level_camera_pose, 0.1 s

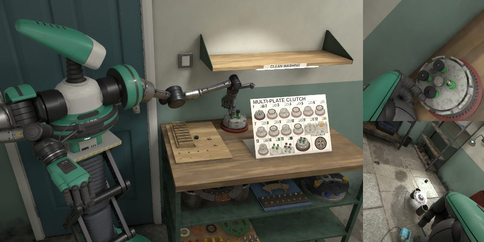R -253 524 565, 10 99 -9, 80 -13 -58, 5, tips 15 32 125, 16 61 126, 7 43 74, -10 40 66, -21 39 59. L 288 685 1488, 1 98 -20, 10 -20 -97, 24, tips 14 -18 124, 14 -71 125, 7 -44 74, -10 -40 66, -22 -39 60. Base. Camera 801, 0 44 90, 100 0 0
R437631391510599491580487442005t500500500i500500500m500500500r500500500l500500500 L572671622501598480510480403024t500500500i500500500m500500500r500500500l500500500 B500500500

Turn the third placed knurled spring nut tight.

R437631392510599491580487442005i501500500 L574672624501598480510480403027i501495500r500500499
